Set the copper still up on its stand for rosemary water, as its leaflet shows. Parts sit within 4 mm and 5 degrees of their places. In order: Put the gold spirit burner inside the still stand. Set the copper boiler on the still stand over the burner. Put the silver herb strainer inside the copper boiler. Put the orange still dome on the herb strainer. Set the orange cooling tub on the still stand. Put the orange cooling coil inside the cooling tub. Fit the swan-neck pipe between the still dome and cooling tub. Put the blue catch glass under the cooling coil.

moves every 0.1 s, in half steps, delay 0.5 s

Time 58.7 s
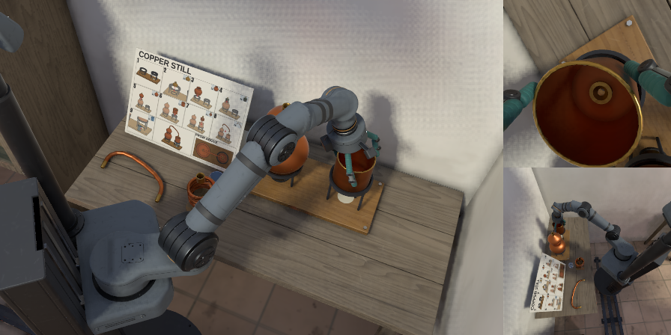C553 R578802479531595509484514402115e512720434

hold
hold
R499496498
R497488499
R495472498
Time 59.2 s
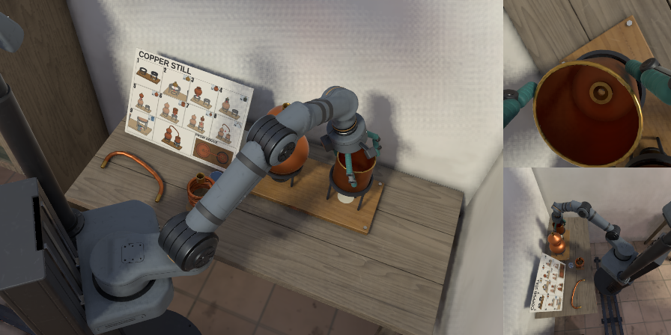C553 R578802479531595508483514402122e512720434

R490456495
R480444488501500497500
R471440481
R455440472502502495500
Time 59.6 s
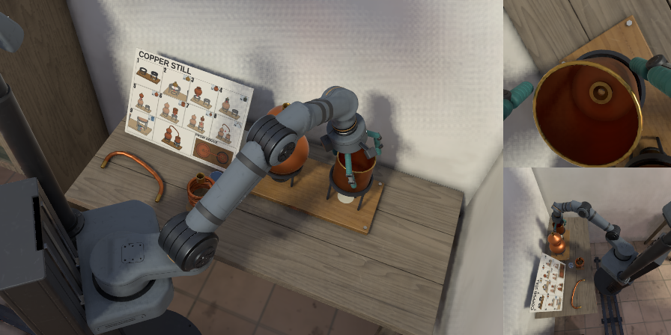C553 R578802479531595509483514402128e512720434

R440448465502504493460
R422458464501506491460
R412470465502506493460
R405480470502504493460
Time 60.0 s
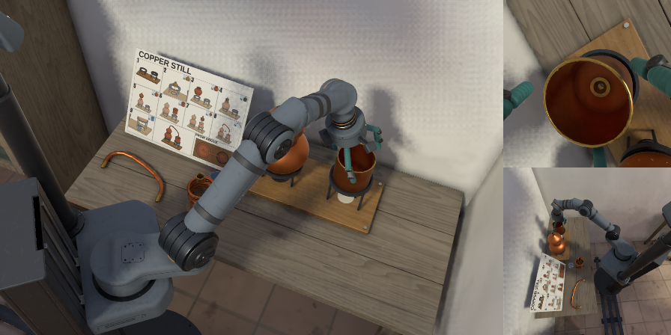C553 R575793477532594509484515403128e509714431

R402488473502504493460
R402494478502506493460
R401498482502506493463
R400504485502506493500
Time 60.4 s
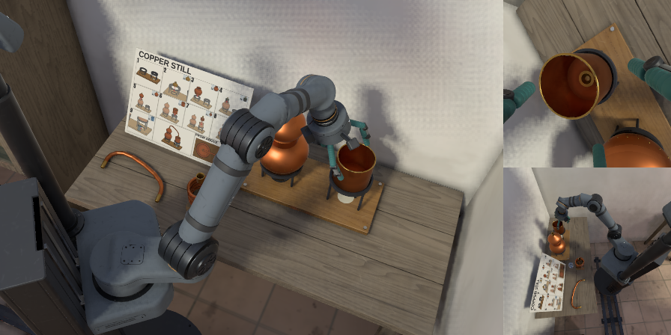C553 R565783472537592510483517403124e497700421

R398506486502506493500
R397510488499504492500
R398512490499504492500
R399514494502506493500
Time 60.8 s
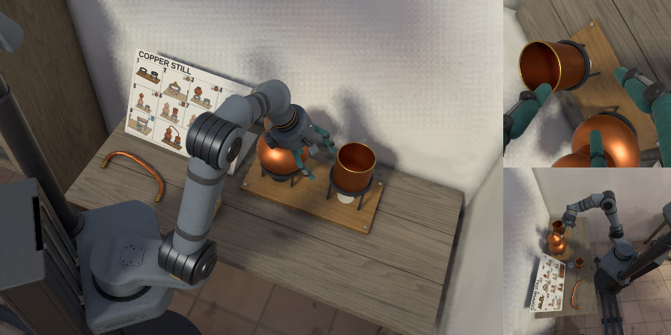C553 R544778465544589511481521404091e482691409

R400516496502506493500
R398518496502506493500e463508527
R399520498502506493500
R400524502502506493500
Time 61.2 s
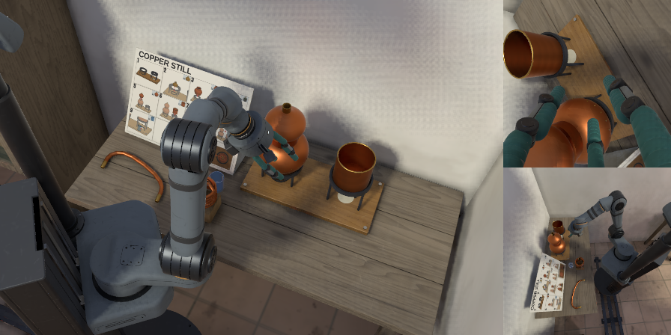C553 R519779462552585511479525406058e471687404

R402528508500504494500
R402532514499504492500
R406534517501506491500
R422536526502506493500
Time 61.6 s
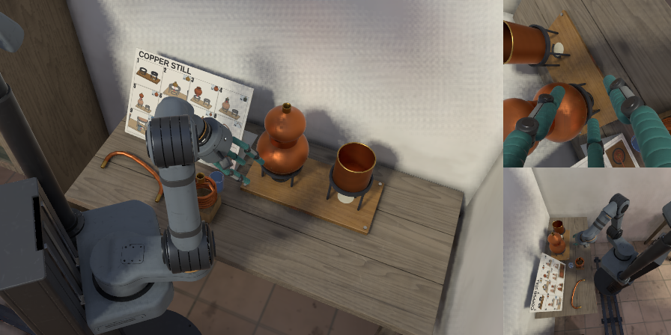C553 R497782460558581511477529407058e463687406

R442536533502504495500
R465530531503502497500
R483522524501502497500
R494510513
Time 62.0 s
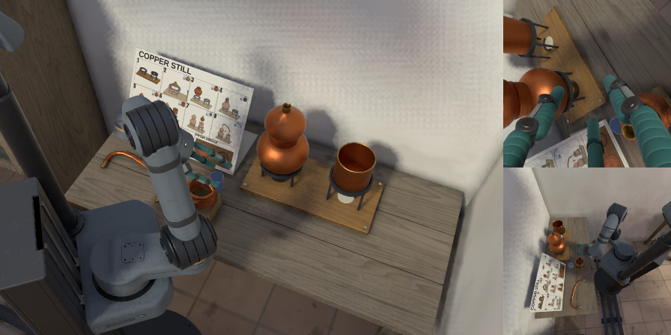C553 R479787461563577510476531408058e451690418

R500504506
hold
R502500499
hold
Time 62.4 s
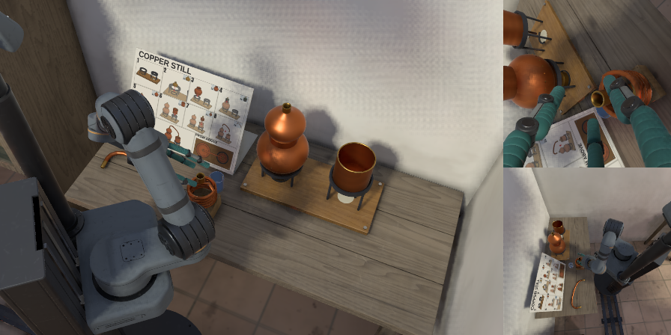C553 R463795468569572509475535410058e437698431

R504502499
R507506497
R514514497500498500500
R517520500
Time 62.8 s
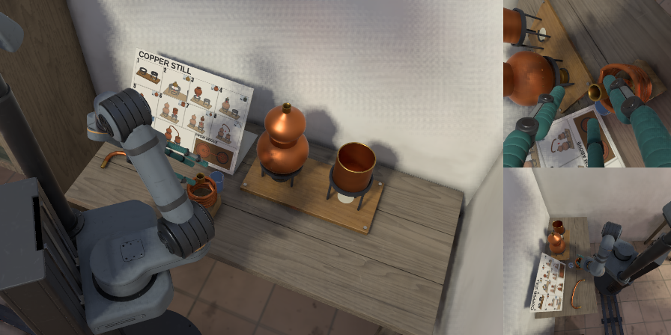C553 R462796469569572508475535410058e436699433

R517522500
R515522499
R509516501
R505510502
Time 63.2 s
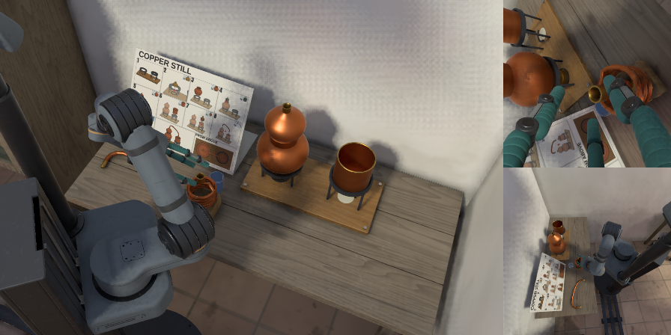C553 R463797469569572508475535410058e437699433

R503504501
hold
hold
R500500500500500500462
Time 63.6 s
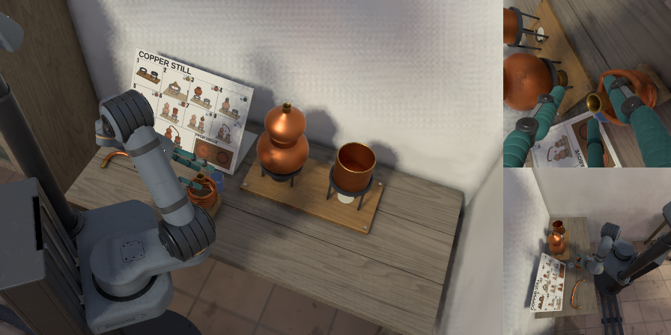C553 R467802469569572509475535410058e437701434

hold
hold
hold
hold
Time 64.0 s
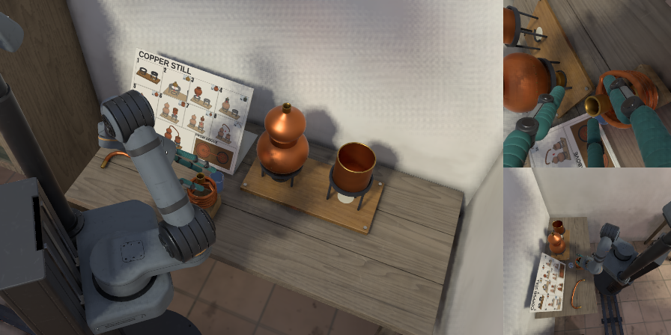C553 R468803469569572509475535410058e437702435

hold
hold
hold
hold
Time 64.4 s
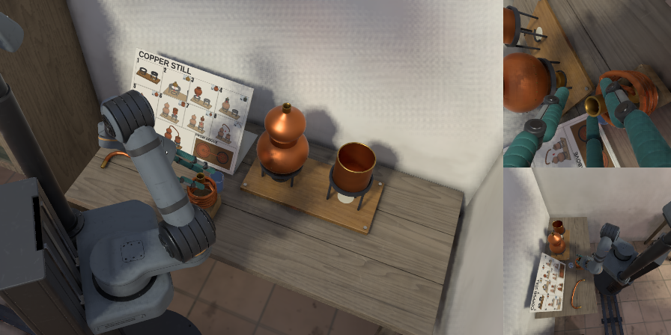C553 R468803469569572509475535410043e437702435

hold
hold
R500492500
R500482500
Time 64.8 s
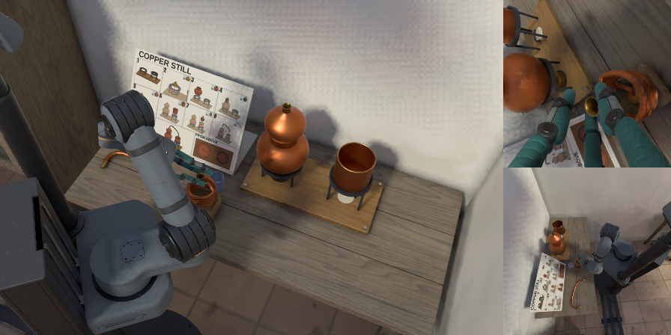C553 R468803469569572509475535410030e437702435

R500466500
R499450498
R502440493
R508434486
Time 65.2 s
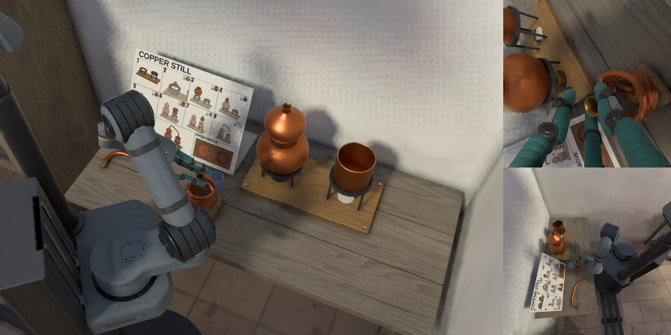C553 R468803469569572509475535410030e437702435

R521430477499498498500
R539430472499496498500
R558432473501496497500
R573438478501496497500
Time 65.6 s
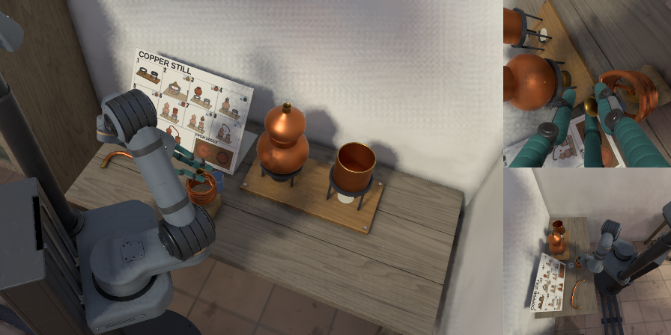C553 R468796469569572509475534409030e440698431

R585444487499496498500
R591450493499496498500
R595452498501496497500
R594456500501496497500
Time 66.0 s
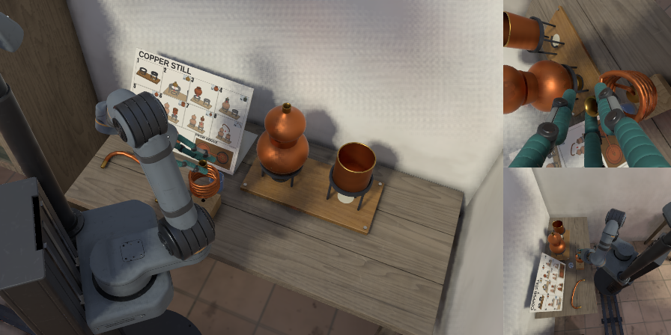C553 R472781465568572510477534409030e448690420

R595458502501496497500
R595460507501494497500
R598460510
R599462511502494499500
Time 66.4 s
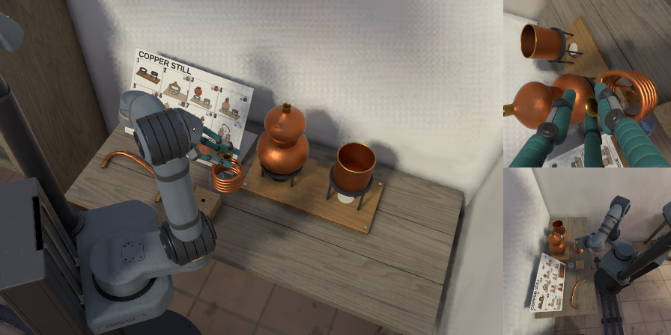C553 R490769461568573512480534408030e461685406

R597466514501494497500
R597466514501494497500
R600468520
R600470521501496497500
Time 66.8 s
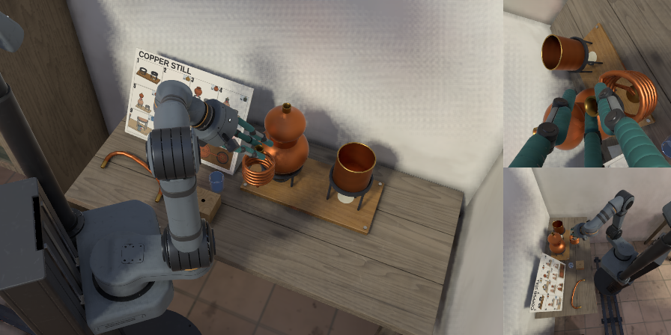C553 R511760461567572515483534407030e466685396

R599474524501494497500
R600476526503494497500
R599480530503494497500
R597484536501494497500
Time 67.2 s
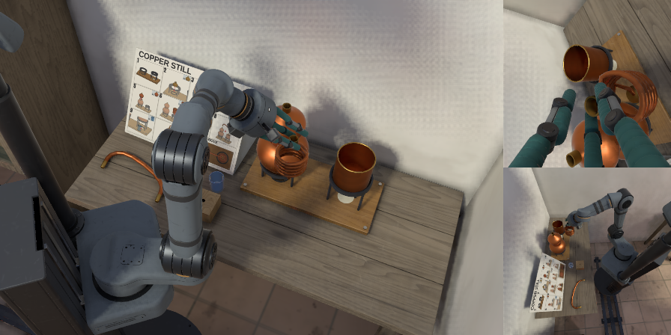C553 R530754463567573517486534407030e470685396

R587492544
R575498544500496496500
R552502540
R531504531503496497500
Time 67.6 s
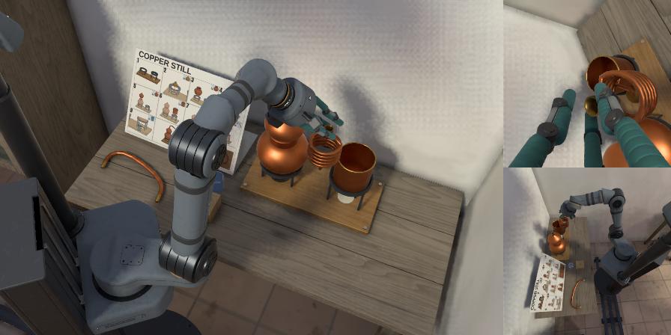C553 R555747468565573520490534407030e477687403

R513502518
hold
hold
hold
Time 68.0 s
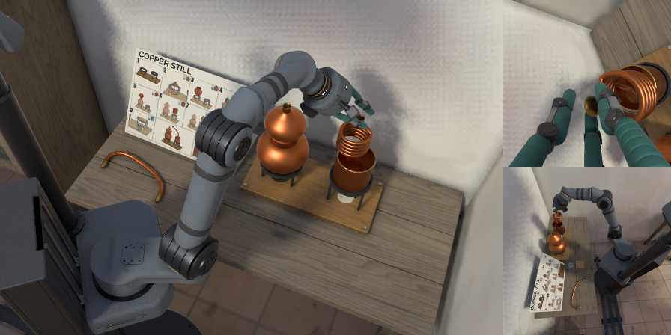C553 R574746475565573521493534406030e489693414

hold
hold
hold
R499498503
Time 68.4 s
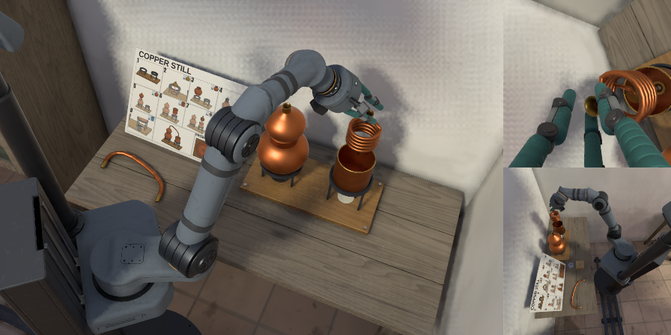C553 R579747479566572523495535406030e492695417

hold
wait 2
R499504496
R498514494e504506494
R498530494
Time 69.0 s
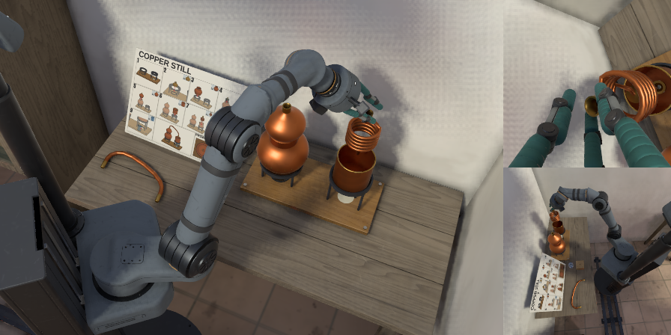C553 R578747479565572523495535406030e492695417

R498544494
R499558496
R499568498
R497570499
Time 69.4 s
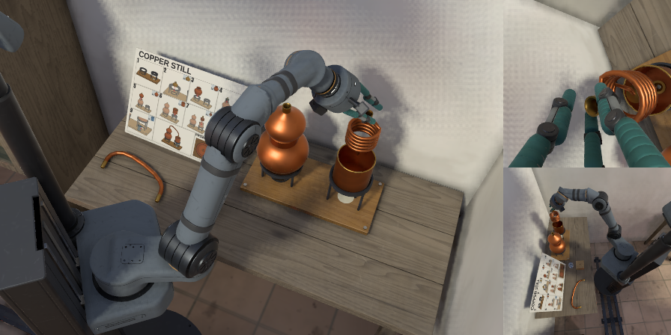C553 R578747479565572523495535406030e492695417

R497560499
R497548499
R497538499
R497532499
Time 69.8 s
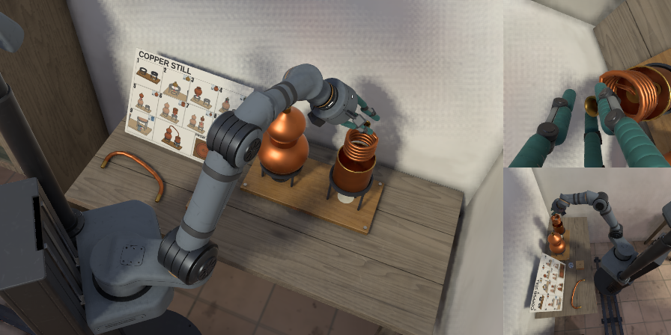C553 R578757479566571523495535407030e493697416

R499530498
R499528498
R499526498
R497524499
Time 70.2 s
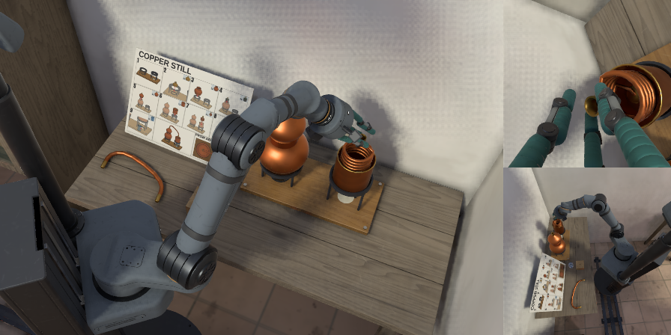C553 R578770479566572523495535407030e494700417

R498522501
R498516501
R499510498
hold
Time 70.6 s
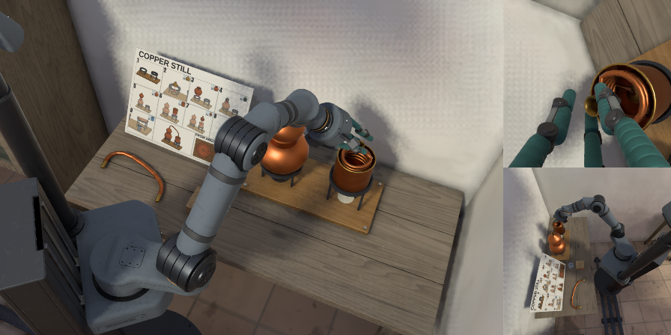C553 R578778478566572523495535407030e496703418

hold
hold
R500500500500500500500
hold
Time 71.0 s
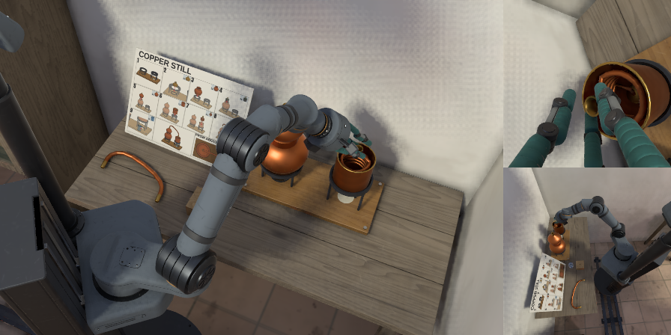C553 R578783479566572523495535407030e497705419

hold
hold
R500500500500500500512
hold
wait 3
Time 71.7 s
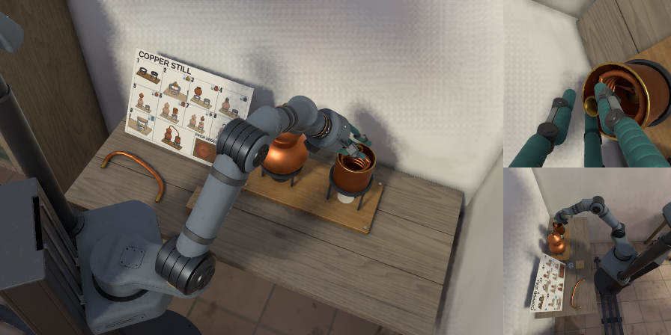C553 R578783478566572524495536407030e497705418

R497496499
R490490497498500501500
R475480490497500503500
R459476482498500505500
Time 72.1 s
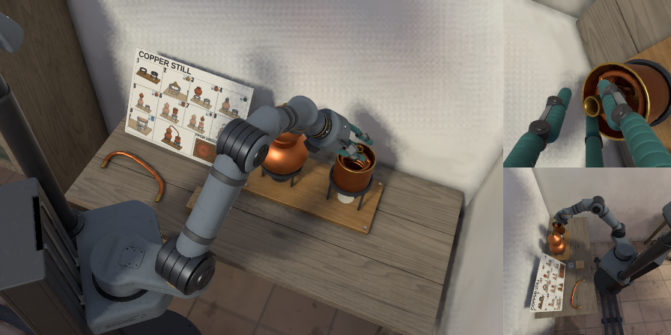C553 R578783478566572524495536407041e497705418

R438482472497498508500
R420492471495496508500
R405506476494496511500
R397518484492496514508
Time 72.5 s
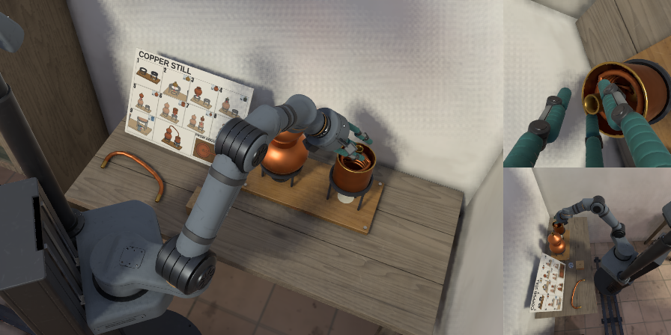C553 R576781478565572523495535406042e496704418

R396524491492496514500
R393528494491496516500
R392532498491496516500
R393534500492496514500
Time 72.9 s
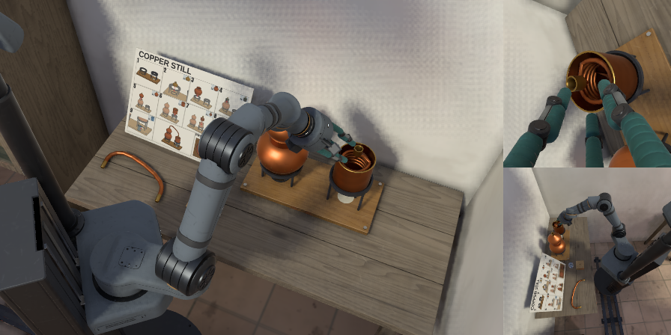C553 R562778473561576523495532405042e489697412

R394534502492496514500
R394534504493496516500
R396536508493496516500
R394538509491494514500
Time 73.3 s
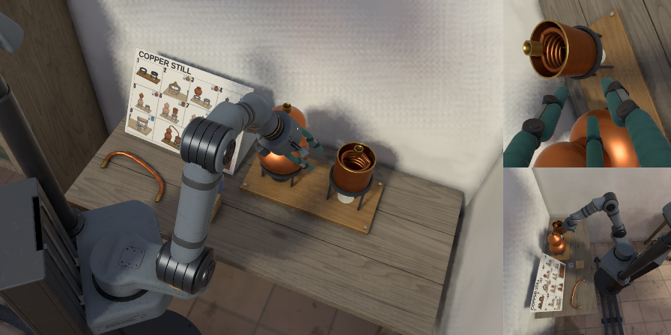C553 R539783471553582521496527404050e480693409

R395538510491494514500
R395540512493496516500
R400540513493496516500e474514533
R398540513493496516500e472520532
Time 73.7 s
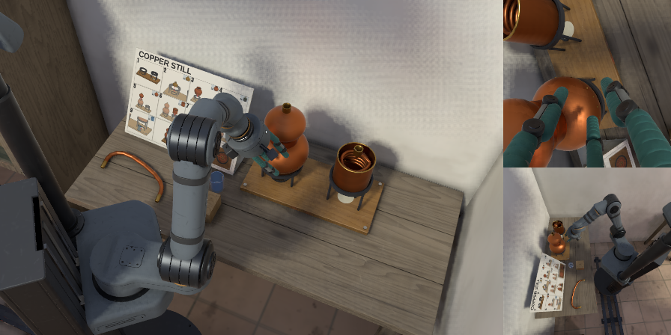C553 R519789471545587519496523403050e474691410

R398540513493496516500e471516537
R399540515492494514500
R400544519492494514500
R401544521495496515500
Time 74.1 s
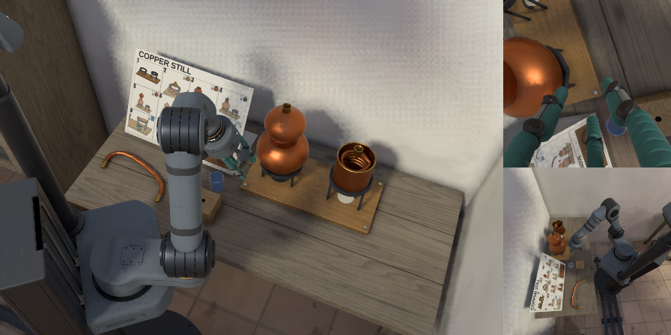C553 R493798474535593515498516401050e468692417

R402544518495496515500
R403544520495494515500
R405548526493494516500
R408550527493494516500
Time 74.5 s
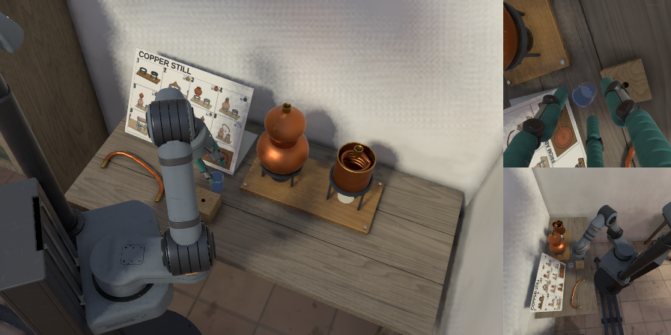C553 R471807477525596510501510401050e461696425

R413554531494496513500
R417556536494496513500
R429558538495496515500
R447556540497494514500
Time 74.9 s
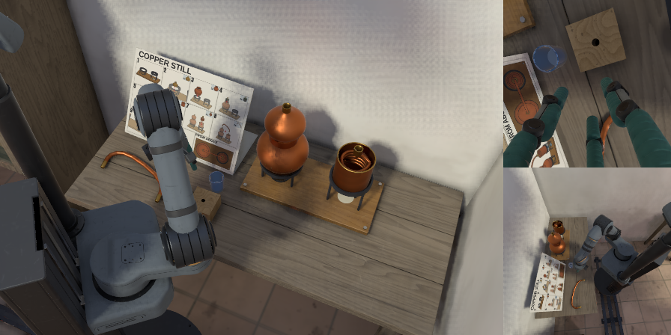C553 R452815481517598507502507400050e452701436

R466546534497496510500
R482530526500498506500
R493516516
hold
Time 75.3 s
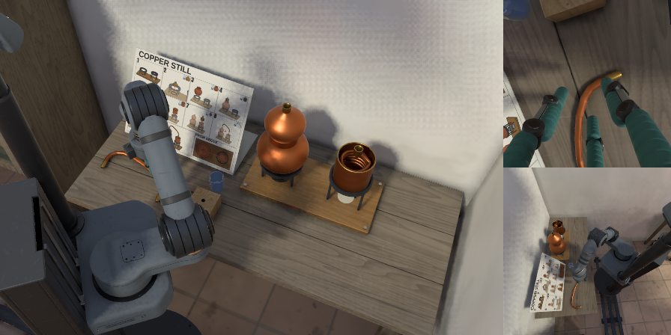C553 R431829489506600501506501400050e443710449

R502500499501500502500
hold
hold
hold
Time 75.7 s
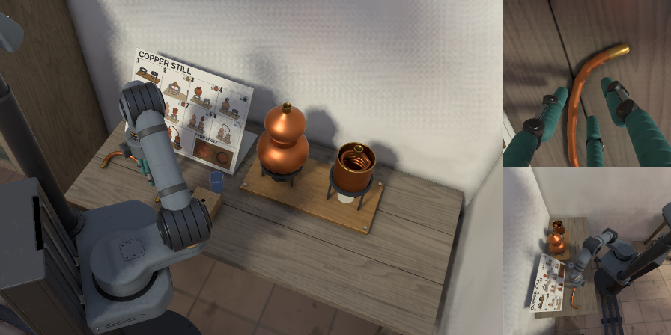C553 R424838495500600499508499400050e439720459

hold
hold
hold
hold
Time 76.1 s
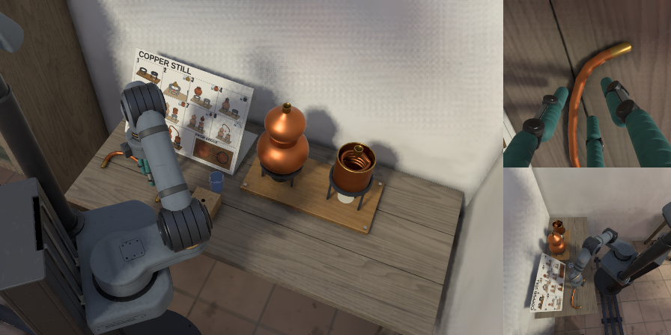C553 R424838495499600499508499400050e439720459

R503504501
R506510504
R507516506500498500500
R505520507
R504520505502498499500
R503518503
R501514502e502514499
R501508502
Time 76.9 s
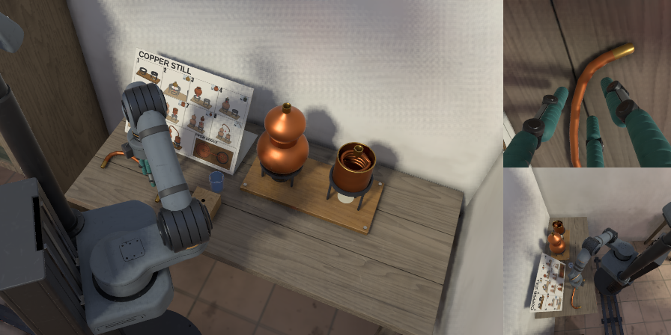C553 R425839496500600499508499400050e439721460

hold
R500500500
R500500500500500500462
hold
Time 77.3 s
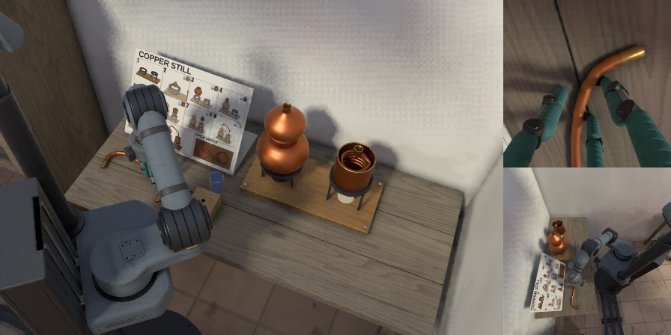C553 R426843497500600500510500400050e439724462

hold
hold
hold
hold
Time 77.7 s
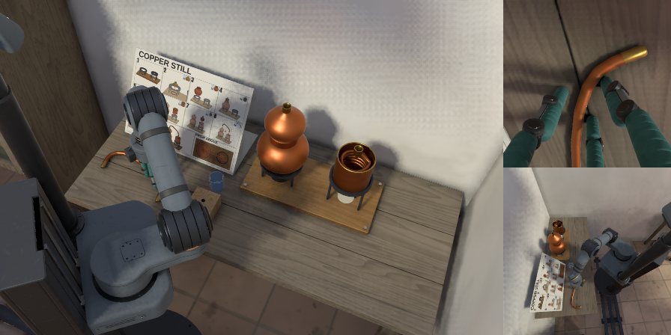C553 R426844497500600500510500400050e439725461

hold
hold
hold
hold
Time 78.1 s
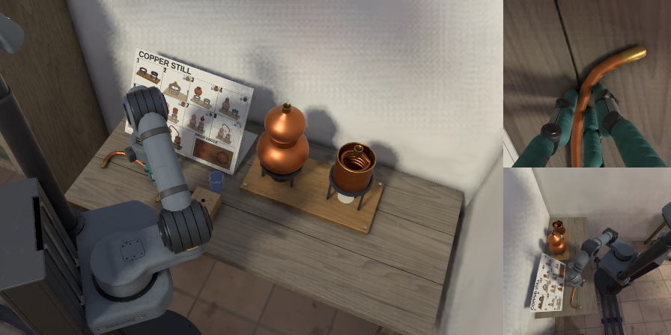C553 R426844497500600500510500400024e439725461

hold
R500492500
R501480497
R505460490502500499500
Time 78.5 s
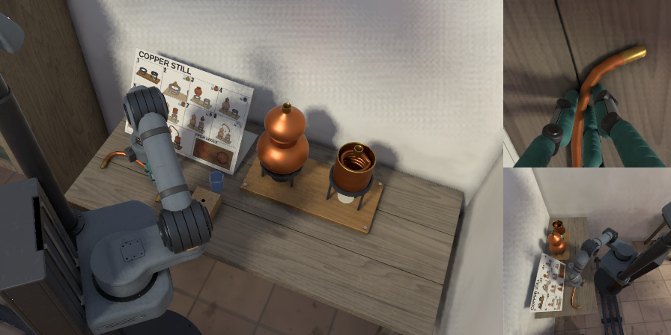C553 R426844497500600500510500400022e439725461

R512444480506500498500
R527432470509502496500
R544430464513502495500
R563430463515502494500
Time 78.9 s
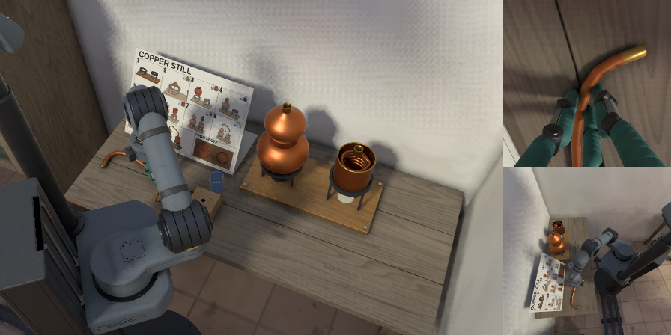C553 R426844497500600500510500400022e440725461

R574432465515502494500
R581436471517502494500
R585440476519500493500
R588440479519500493500
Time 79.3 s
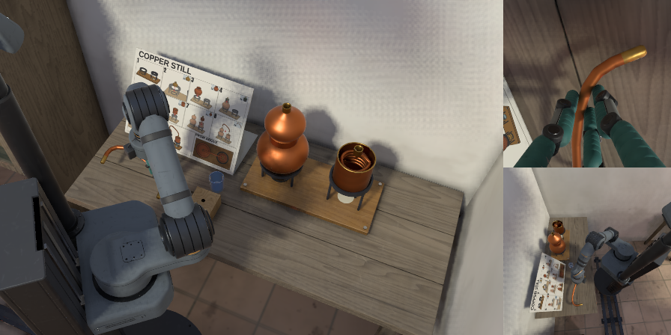C553 R430831492502600506509506401022e442715453

R591442480521502492500
R592444482521502492500
R592444484522502491500
R593446486522504491500
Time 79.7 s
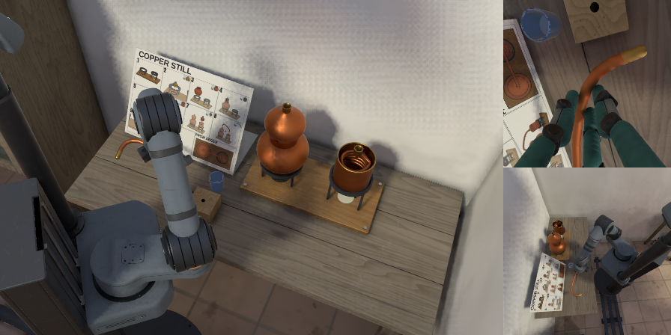C553 R447816485507598520509519402022e452702434

R593446486524504491500
R596446489526502490500
R596448489526502490500
R599448490529502491500
